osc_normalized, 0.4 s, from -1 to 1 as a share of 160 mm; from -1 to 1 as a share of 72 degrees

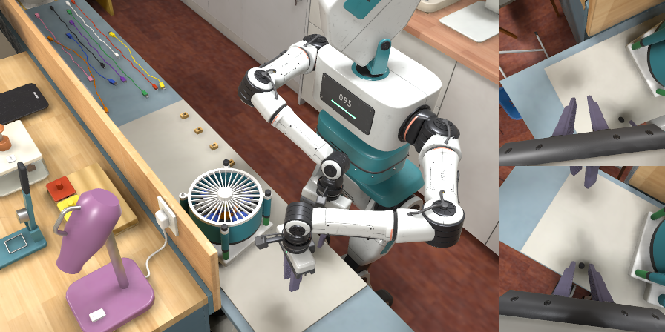R 347 150 64, 23 9 -97, 36 -93 0, 32. L 510 240 117, 0 0 -100, -27 -96 0, 27. Base. Camera 1010 739 1272, -41 -56 -72, -81 58 1

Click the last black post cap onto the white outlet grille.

[0.005, -0.004, -0.092, 0.000, 0.000, 0.000, 0.51, 0.000, 0.000, 0.000, 0.000, 0.000, 0.000, 0.58, 0.000, 0.000, 0.000]
